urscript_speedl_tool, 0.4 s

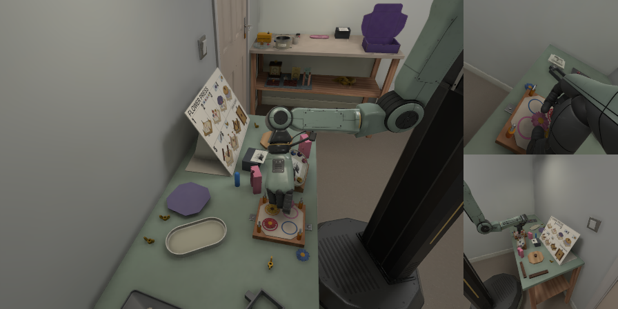R 150 617 518, 17 98 -6, -24 -2 -97, 17, tips 23 30 129, 23 79 131, 8 52 83, -14 49 73. Base. Camera 677, -2 62 78, 100 4 0

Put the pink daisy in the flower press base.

speedl(in_tool([0.010, -0.002, 0.078, 0.00, 0.00, 0.00]), a=5)
rq_move(222)
set_thumb([0.000, 0.000, 0.000])
set_index([0.000, 0.000, 0.000])
set_middle([0.000, 0.000, 0.000])
set_ring([0.000, 0.000, 0.000])
set_base([0.000, 0.000, 0.000])
